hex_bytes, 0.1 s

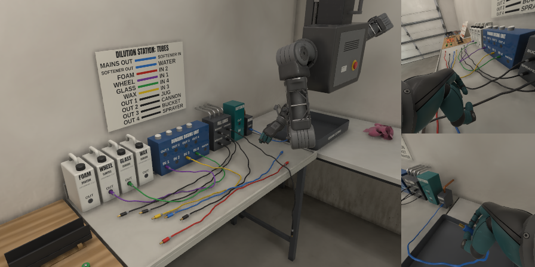R 640 514 1856, -15 89 -44, -74 20 64, 1, tips 20 36 106, 19 59 108, 6 46 63, -10 44 56. L 319 675 1446, -27 93 27, 71 0 70, 11, tips 17 -28 107, 17 -66 108, 7 -43 74, -10 -40 66. Base. Camera 789, -1 39 92, 100 3 0

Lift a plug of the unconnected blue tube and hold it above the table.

800800800800800800FFF8008008008008008008008008008008008006D57E87DF80480C7F7E2F800800800800800800800800800800800800800800800
